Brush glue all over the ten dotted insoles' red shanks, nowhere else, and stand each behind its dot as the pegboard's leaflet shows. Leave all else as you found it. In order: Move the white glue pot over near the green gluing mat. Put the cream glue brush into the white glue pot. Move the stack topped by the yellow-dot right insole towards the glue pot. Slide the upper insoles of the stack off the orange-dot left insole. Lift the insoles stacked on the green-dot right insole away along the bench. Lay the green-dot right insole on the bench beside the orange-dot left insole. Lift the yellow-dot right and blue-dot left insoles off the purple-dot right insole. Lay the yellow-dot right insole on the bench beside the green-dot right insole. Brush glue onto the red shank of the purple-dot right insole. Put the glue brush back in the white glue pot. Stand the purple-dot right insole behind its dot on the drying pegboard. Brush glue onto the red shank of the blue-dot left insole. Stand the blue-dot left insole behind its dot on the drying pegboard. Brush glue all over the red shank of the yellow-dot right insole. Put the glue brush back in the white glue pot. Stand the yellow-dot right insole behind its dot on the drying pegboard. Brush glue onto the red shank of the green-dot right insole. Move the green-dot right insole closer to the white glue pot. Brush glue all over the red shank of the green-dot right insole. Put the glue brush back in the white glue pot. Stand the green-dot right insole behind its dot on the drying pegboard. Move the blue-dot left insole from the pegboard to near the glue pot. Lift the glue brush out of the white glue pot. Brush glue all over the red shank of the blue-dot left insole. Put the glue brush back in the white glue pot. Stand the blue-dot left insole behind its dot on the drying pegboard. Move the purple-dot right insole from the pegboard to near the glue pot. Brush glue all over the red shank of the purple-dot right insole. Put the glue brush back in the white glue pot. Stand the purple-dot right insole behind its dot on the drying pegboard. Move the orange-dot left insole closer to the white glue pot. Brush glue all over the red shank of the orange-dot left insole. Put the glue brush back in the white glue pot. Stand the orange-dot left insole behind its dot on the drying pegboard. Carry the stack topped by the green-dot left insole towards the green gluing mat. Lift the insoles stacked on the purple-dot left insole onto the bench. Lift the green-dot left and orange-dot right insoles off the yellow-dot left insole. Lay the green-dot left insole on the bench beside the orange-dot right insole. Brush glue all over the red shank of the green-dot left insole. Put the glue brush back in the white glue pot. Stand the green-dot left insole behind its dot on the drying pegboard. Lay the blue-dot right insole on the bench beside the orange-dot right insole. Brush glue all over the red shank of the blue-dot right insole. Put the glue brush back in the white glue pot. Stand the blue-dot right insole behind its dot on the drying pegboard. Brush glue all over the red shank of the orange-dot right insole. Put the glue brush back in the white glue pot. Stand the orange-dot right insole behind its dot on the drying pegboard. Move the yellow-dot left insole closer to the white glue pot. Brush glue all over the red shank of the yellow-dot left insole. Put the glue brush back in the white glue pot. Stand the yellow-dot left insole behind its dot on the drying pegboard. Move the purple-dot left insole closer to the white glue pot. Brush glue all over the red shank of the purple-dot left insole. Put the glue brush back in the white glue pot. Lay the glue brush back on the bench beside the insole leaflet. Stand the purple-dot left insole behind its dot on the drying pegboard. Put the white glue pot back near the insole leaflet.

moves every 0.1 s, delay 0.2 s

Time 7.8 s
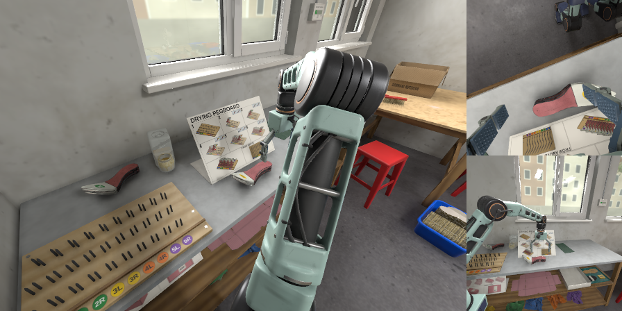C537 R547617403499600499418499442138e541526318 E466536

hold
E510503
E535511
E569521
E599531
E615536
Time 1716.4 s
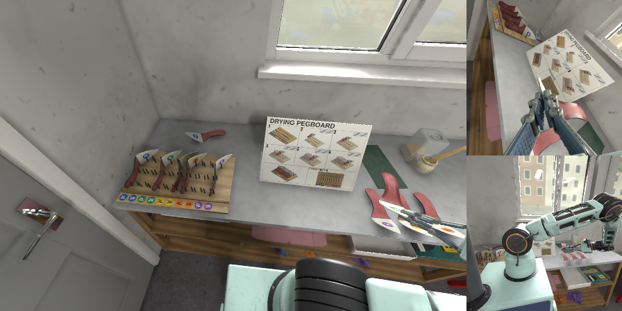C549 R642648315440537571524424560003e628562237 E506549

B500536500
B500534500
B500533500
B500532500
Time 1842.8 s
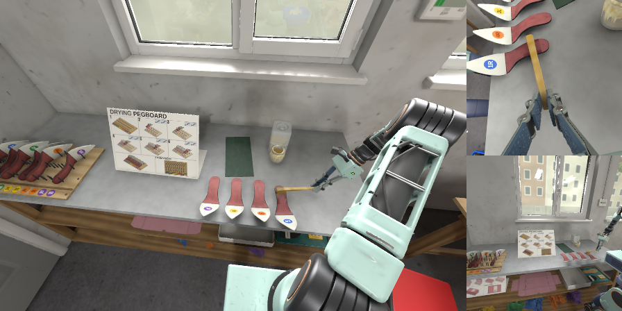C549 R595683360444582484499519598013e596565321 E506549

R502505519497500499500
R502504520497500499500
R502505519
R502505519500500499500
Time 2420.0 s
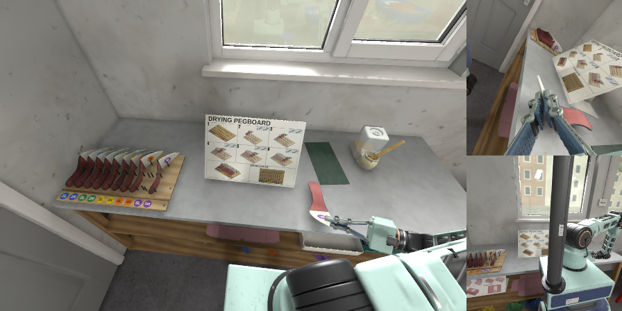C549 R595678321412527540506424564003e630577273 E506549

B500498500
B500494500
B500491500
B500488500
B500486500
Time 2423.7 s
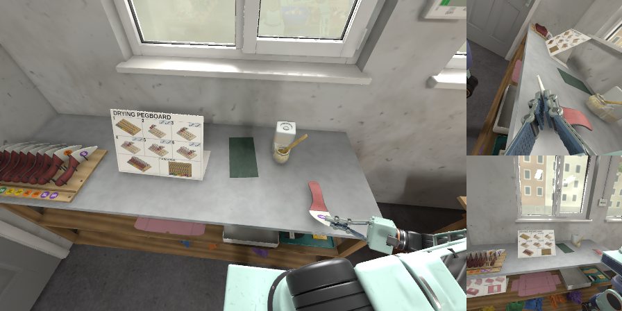C549 R595678321412527540506424564003e630578273 E506549

B500489500
B500492500
B500495500
hold
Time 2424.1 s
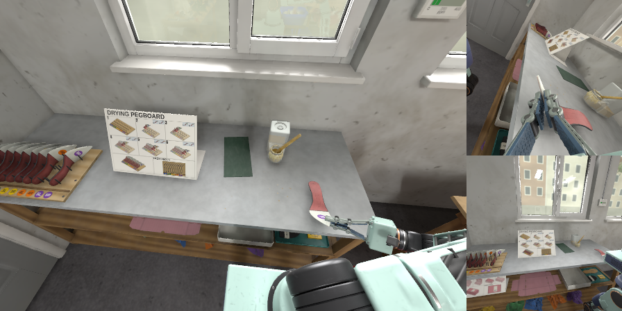C549 R595678321412527540506424564003e630578273 E506549

hold
R492500500
R482500501500499500500
R466500502
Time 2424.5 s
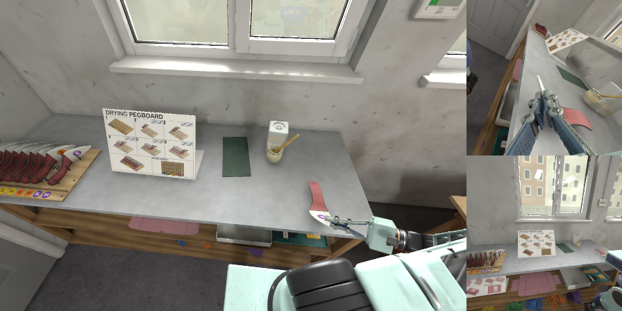C549 R595678321412527540506424564003e630578273 E506549

R453500502500498500500
R445500501500498500500
R446500501500497500500
R457500501
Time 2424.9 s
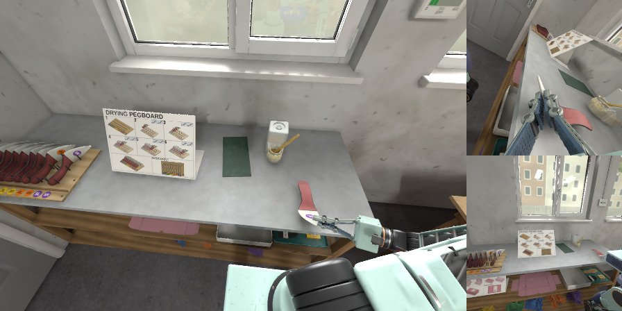C549 R581678322412527538505424565003e629575275 E506549

R469502501
R484507500500499500500
R495512500
R501513501
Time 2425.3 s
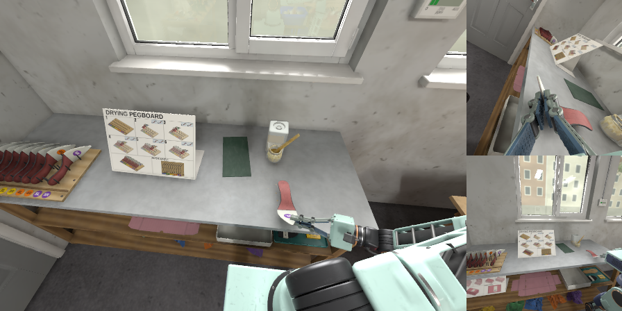C549 R562679322411527536503424565003e628574277 E506549

R500511500
R500506500
hold
R500500500500500499500
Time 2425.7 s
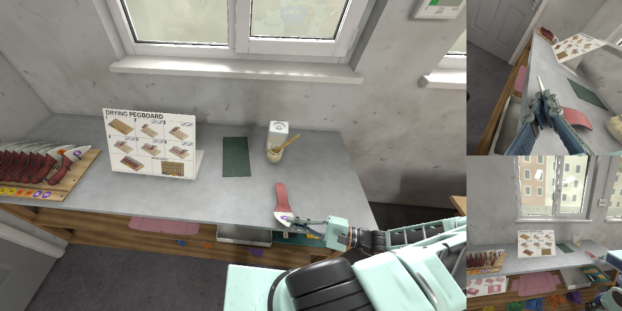C549 R560684322410527535503424565003e629579278 E506549

hold
hold
R500500500500500500518
hold
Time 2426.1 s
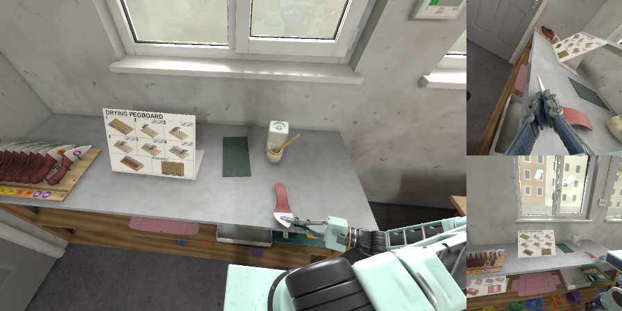C549 R560684322411528535502424565003e629579279 E506549

hold
hold
hold
hold
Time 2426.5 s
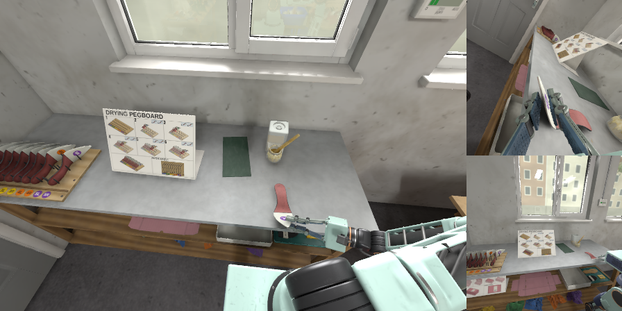C549 R560684322411528535502424565023e629579279 E506549

R504499498
R511497496
R520491496499500500500
R526482498498500498500
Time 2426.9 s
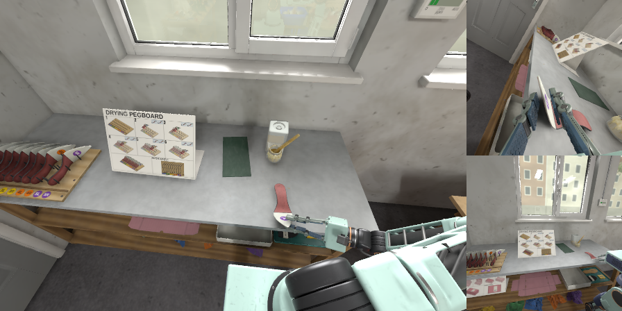C549 R561684321411528535502424565024e629578278 E506549

R527473509495500495522
R523465525491501493500
R518461538488501491500
R516461542487501489500
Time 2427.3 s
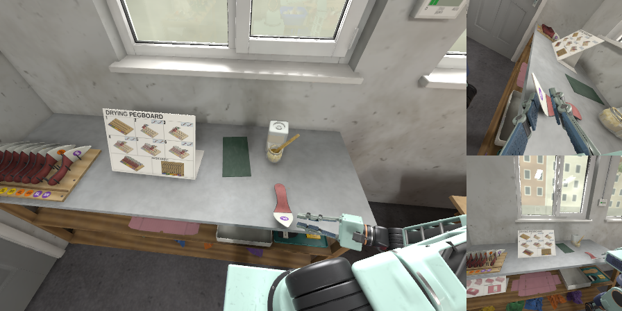C549 R571677322412533534499426568024e626568278 E506549

R514463545487502488500
R514465547487502488500
R513468549487503487500
R511472550487504486500
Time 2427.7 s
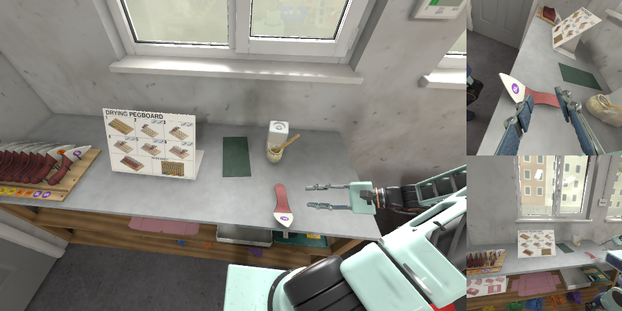C549 R579660340420553528489442581046e610544289 E506549

R508475552486505486500
R506478555486505485500
R504483557486506483500
R502488558486506483500
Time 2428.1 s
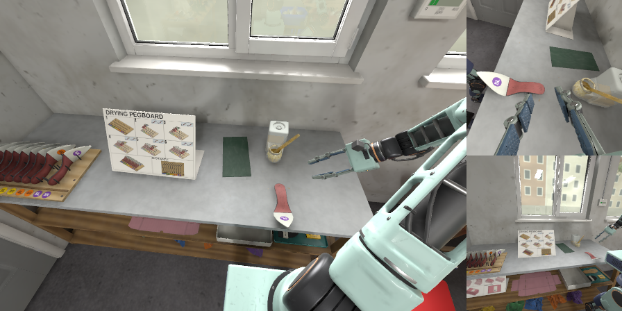C549 R583647362434573518483463591046e592533299 E506549

R499493558487507483500
R496500558488507482500
R493505556489507482500
R491511553490507483500
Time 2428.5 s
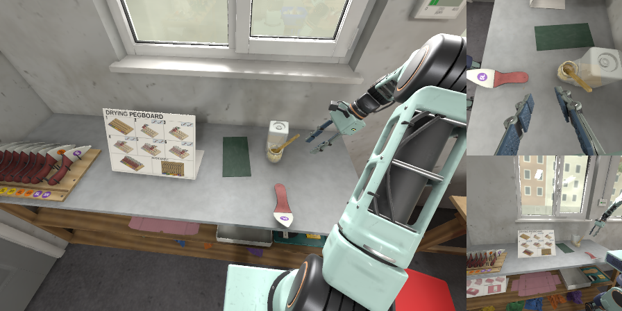C549 R584641387456590505485488598046e577537315 E506549

R491514542493506486500
R493514526496504490500
R496509513498502495500
R499505505
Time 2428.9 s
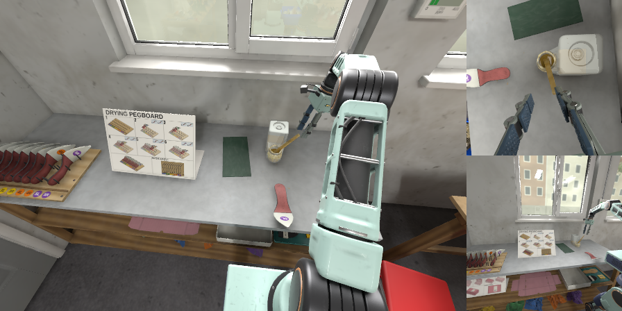C549 R579644409480598493493506600046e565557333 E506549

hold
R501500500501500500500
R500500500
hold
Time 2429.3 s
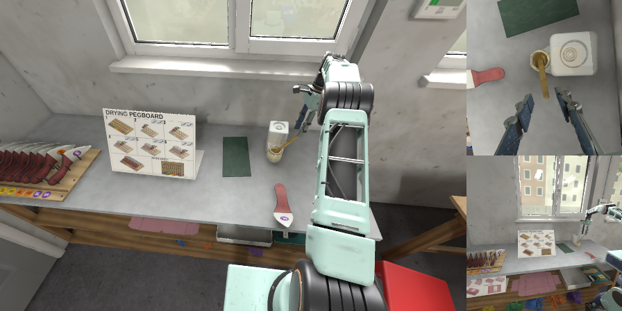C549 R578647413484598492495508600046e563563336 E506549

R501502500501498501490
R502504500503496502500
R502508500505494502500
R500513500505494502500
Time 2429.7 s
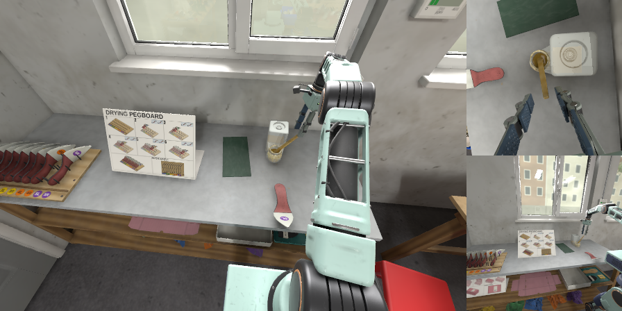C549 R578647413484598492494507600044e563562336 E506549

R498517501503496502500
R497519500
R497519500
R497515500
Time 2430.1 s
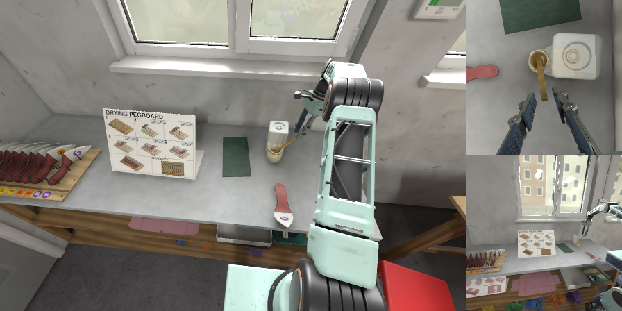C549 R578652414481598497486500599036e565560335 E506549

R498511499
R499505500
hold
hold
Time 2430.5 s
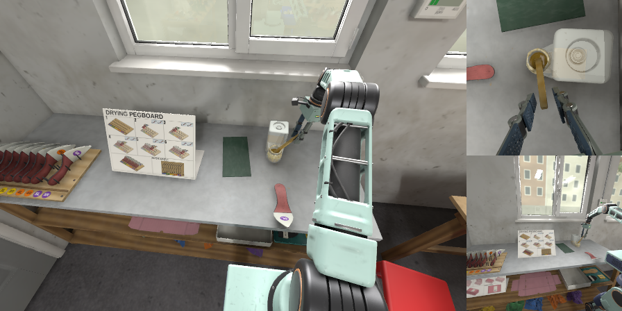C549 R577659413481598497486500599036e565562336 E506549

R500500500500500500473
hold
hold
hold
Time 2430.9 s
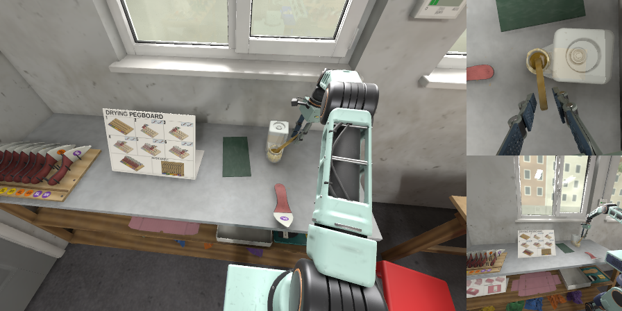C549 R577659413481598497486500599035e565563336 E506549

hold
hold
hold
hold
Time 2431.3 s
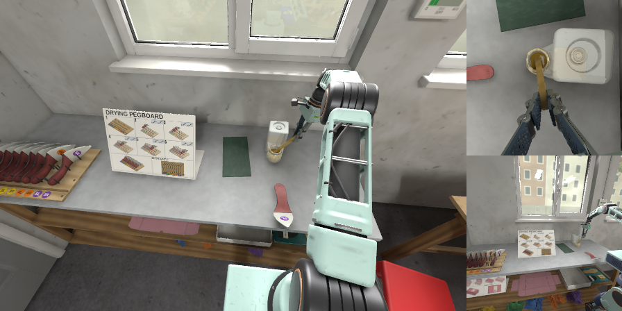C549 R577659413481598497486500599013e565563336 E506549

hold
hold
R500500499
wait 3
R497495500500500496500
R494491499501500492500
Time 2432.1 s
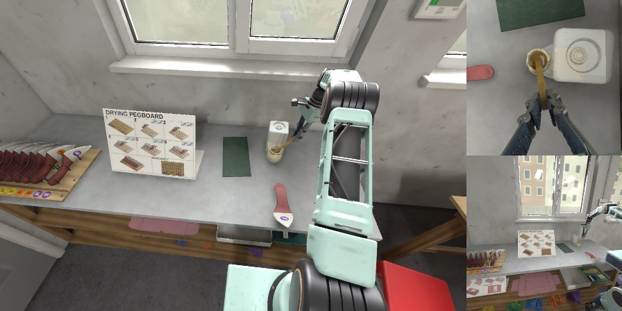C549 R577659413481598497486500599013e565562336 E506549

R491487499502500490500
R490486499501500489500
R490485499501500489500
R489485499501500489500
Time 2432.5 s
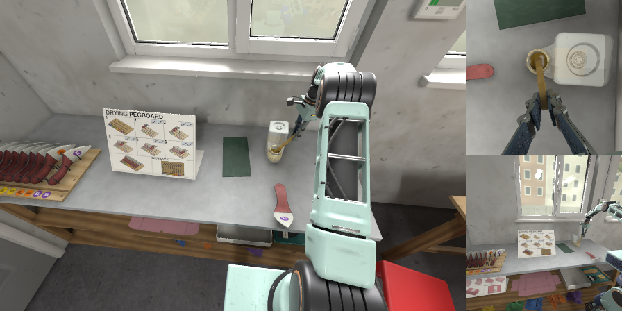C549 R575656413490599499486499599013e558555334 E506549

R490485499501500489500
R491484499501500489500
R493480499501500490500
R494476499500500491500
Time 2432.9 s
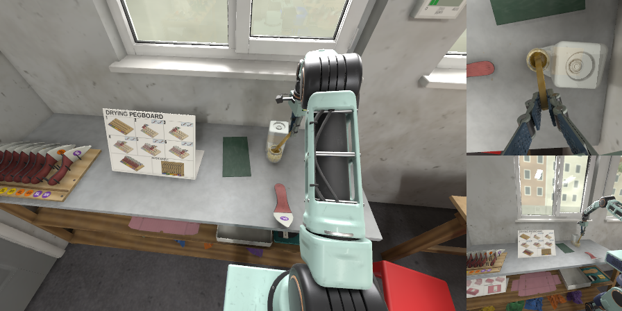C549 R570649412507600501486500599013e547548331 E506549

R496477500500500493500
R497481500500500494500
R498488500500500496500
R499495500
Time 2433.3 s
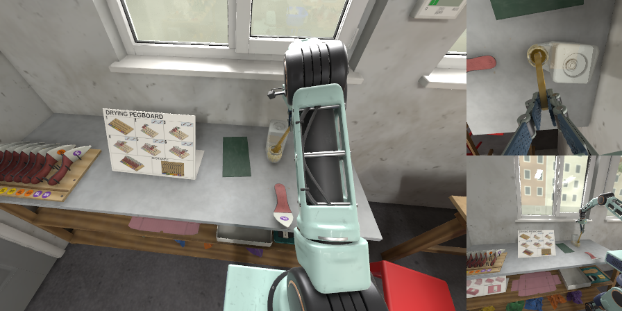C549 R568640412521598503486500599013e538543328 E506549

R500499500
R499498500
R498498500501500499500
R498498500
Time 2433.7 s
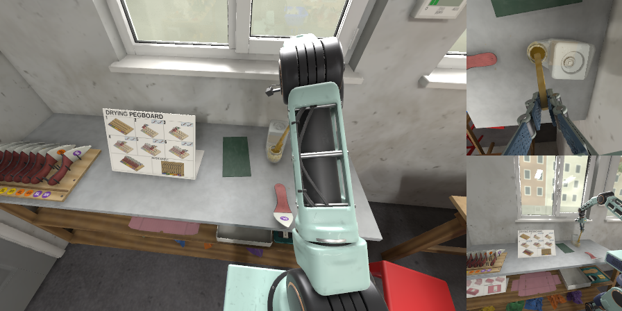C549 R567637412524597503486501599013e536542327 E506549

R499498500
R500498500
R500498500
R499498500500500499500
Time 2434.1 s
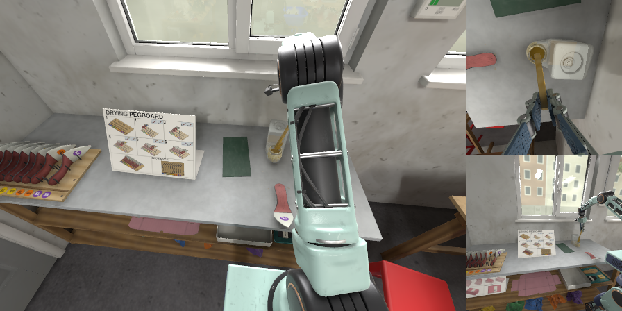C549 R567636412525597504486500599013e535541326 E506549

R499498500
R499498500500500499500
R499497500
R499497500
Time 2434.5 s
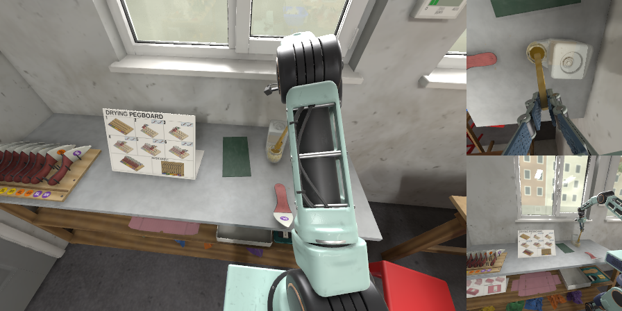C549 R566635412526597504486500599013e535541326 E506549

R499498500500500499500
R499498500
R499498499
R499498500
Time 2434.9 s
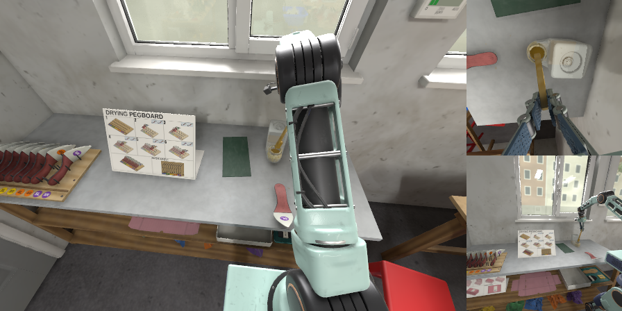C549 R566634412527596504486500599013e534540326 E506549

R499498500500500499500
R499498500
R499498500
R499498500
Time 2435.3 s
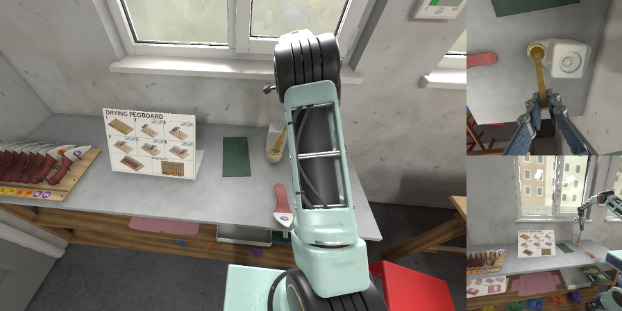C549 R566633412528596504486500599013e534540326 E506549

R499498500500501499500
R499498500
R499498499500500499500
R499498499
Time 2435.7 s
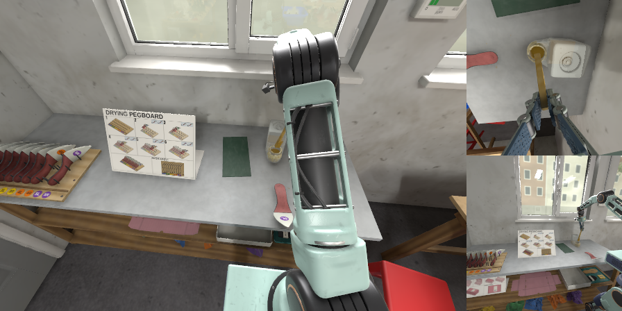C549 R565632412529596504487500599013e533540325 E506549

R499498500
R499498500
R499498500500500499500
R499498500
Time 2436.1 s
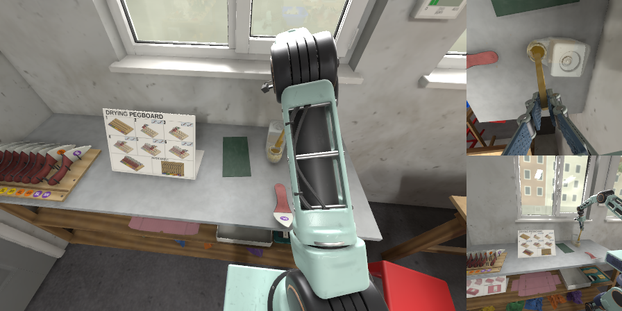C549 R565631411530595504487500599013e532539325 E506549

R499498500
R499497500
R499493499
R500491497500500501500
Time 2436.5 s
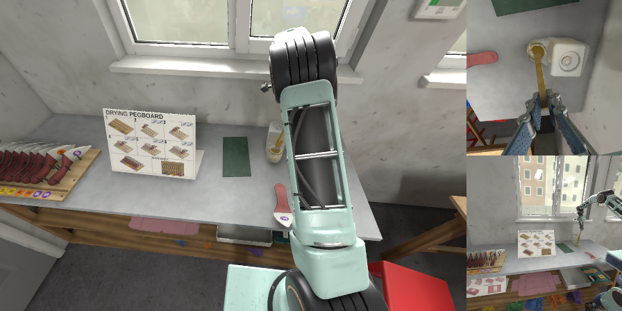C549 R564630411530595504487500599013e532539325 E506549

R506497487501501507500
R512506477501501514500
R515512471501501519500
R514515470500502519500
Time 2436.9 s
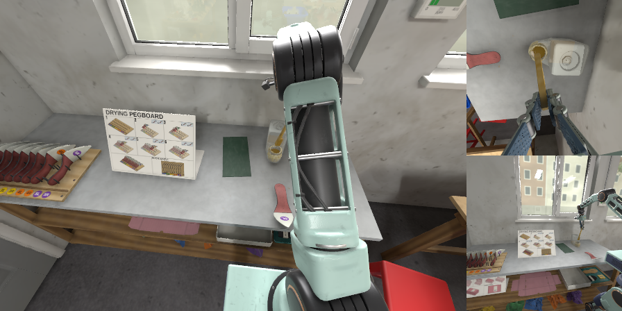C549 R565628409527596504487499599013e534536322 E506549

R513518471500502519500
R513520472500502519500
R515521471500502519500
R514521471499502518500
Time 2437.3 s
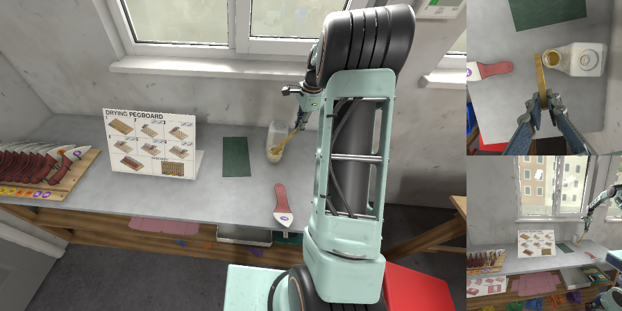C549 R570633398503600505490496599013e548529316 E506549

R514523471499502518500
R514525471499502518500
R514526471499502519500
R514528471499502519500
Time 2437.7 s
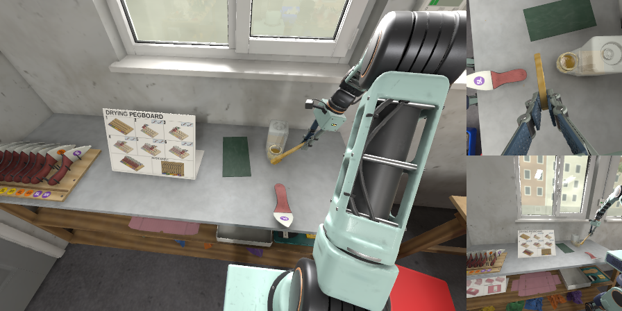C549 R578644384472596504495494600013e564530314 E506549

R514529471499501518500
R514530471499501518500
R514532471499502518500
R514533471499502518500
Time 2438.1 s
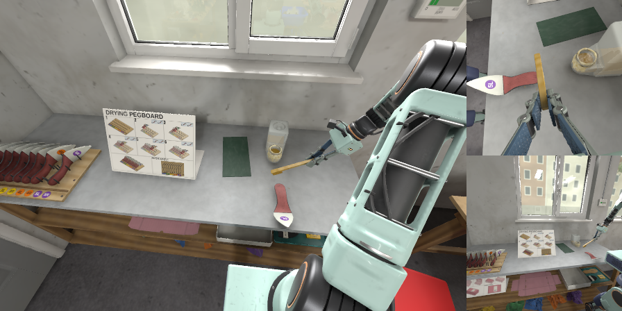C549 R584656371446584504499495600013e582539314 E506549

R514534471498501518500
R514534472498501517500
R510529478499501513500
R506519486499501508500
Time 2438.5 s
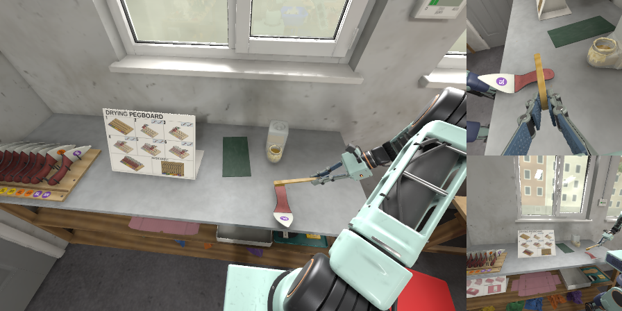C549 R590670359425566503502498600013e601559314 E506549

R503510493
R501503498
hold
R500500500500499500500
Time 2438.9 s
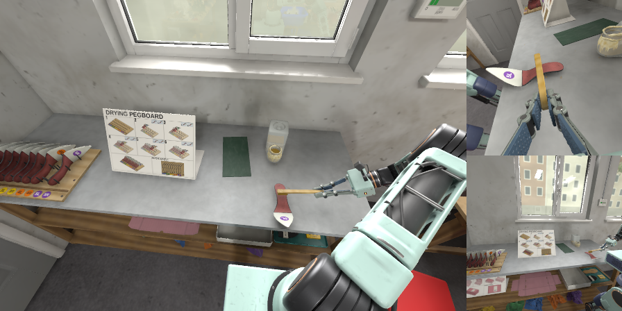C549 R593679352416555503504500600013e609573312 E506549

R500500500
hold
R500500500
R504501501502500500500
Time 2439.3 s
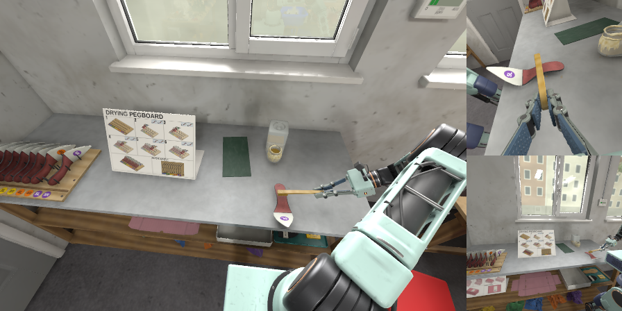C549 R593679352417555502503500600013e609573312 E506549

R507503501505500500500
R508504500506500500500
R508505500505500500500
R505509501503500500500
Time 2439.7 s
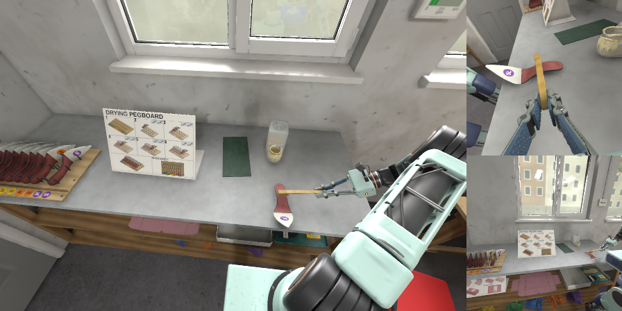C549 R595680352417555504503497600013e610574311 E506549

R499512501
R485509501
R474504501
R482502500
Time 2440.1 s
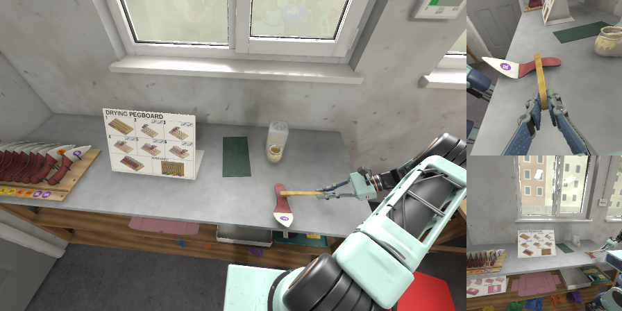C549 R597683352416554507503492600013e612578310 E506549

R497502500
R515501500500500499500
R528500499
R534500498
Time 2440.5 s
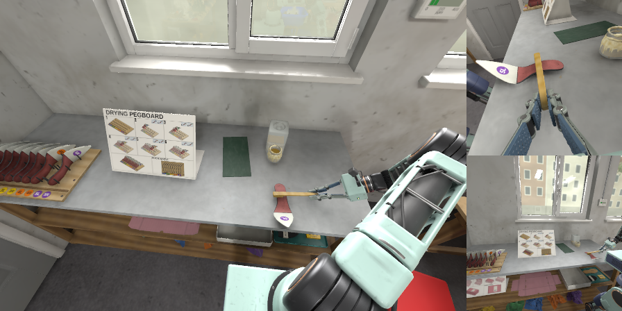C549 R590685352417555507503492600013e610576311 E506549

R530500498
R505498499
R477497501
R464498503
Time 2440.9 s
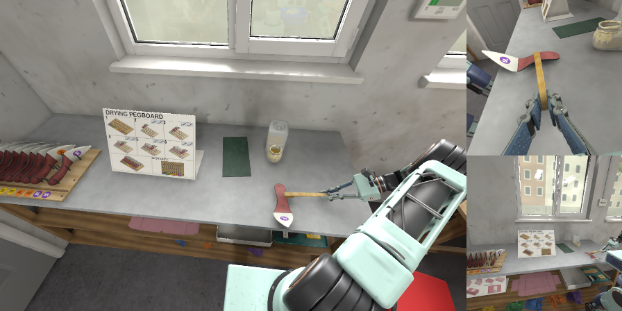C549 R602685352417556507503492600013e614582309 E506549

R466500502
R481502500
R498502500500500499500
R516501500
